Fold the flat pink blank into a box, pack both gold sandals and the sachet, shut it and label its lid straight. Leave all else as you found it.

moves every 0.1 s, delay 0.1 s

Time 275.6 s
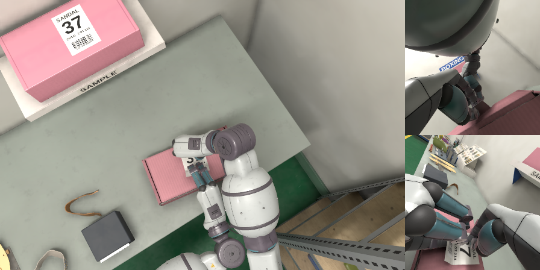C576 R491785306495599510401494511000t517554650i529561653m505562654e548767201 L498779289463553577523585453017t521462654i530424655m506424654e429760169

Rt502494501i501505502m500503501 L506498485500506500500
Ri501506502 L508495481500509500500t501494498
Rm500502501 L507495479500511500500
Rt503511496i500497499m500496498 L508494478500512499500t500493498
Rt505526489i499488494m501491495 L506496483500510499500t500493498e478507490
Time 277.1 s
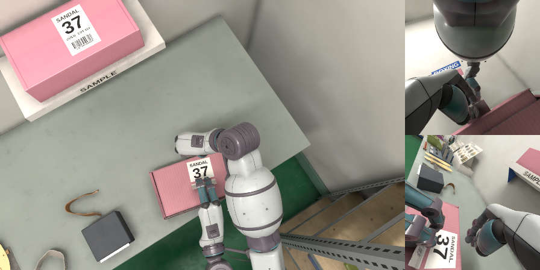C576 R494779307496599510402494517000t518559647i533556652m504565654e550766202 L503777278480553583513585449014t521458653i530424655m506424654e416765163

R536491491500508500500i501508504e516502484 Lt500503501
R542500485500508500500t501490503e520505476
R539504484500507501500e517505474 Lt499504501
R530509485499505501500t502511497i499491497m501496498e512506476
R520513486499504500500t504526490i498482491m502491495 Lt500504500
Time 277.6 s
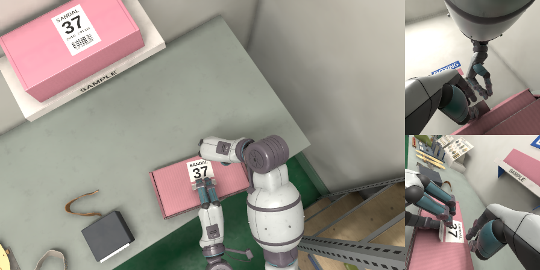C576 R512776302496599511405493530000t518549650i533565656m504565655e557768193 L503777277480553583513585449015t521459653i530424655m506424654e416765163

R511517489499503499500t505532486i497479489m502488494 Lt500503500
R505514495t504520491i495490494m501492496
R502511499t502509496i498497498m501494497
R500511499t503502498i501499499m502496498 L500503501t500499500
R500510499t500495502i499505503m501499500 L500505500
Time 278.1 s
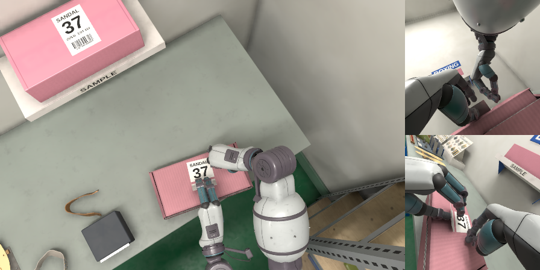C576 R516783298496599510406493533000t519561647i534555651m504564654e559770185 L503777278480553583513585449018t521462653i530424655m506424654e416765163

R500510500t499488503i500508504m500501500 L500505500
R500509501t499488503i501509504m500501501 L500504500
R500508501
Rt500490503i503510504
hold
